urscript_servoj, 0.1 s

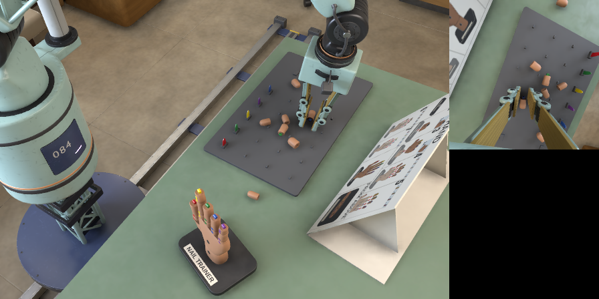R joints -30 48 102 7 38 102, 661 396 36, -14 0 -99, -97 -22 14, 22. Torso joints 121. Base. Camera 972 -414 968, -37 51 -78, 84 55 -5
servoj([-0.5274, 0.8305, 1.7821, 0.1217, 0.6563, 1.7796])
rq_move(223)
set_torso([0.121])
set_base([0.000, 0.000, 0.0000])

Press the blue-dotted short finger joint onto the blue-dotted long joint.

rq_move(255)
set_base([0.000, 0.000, 0.0004])
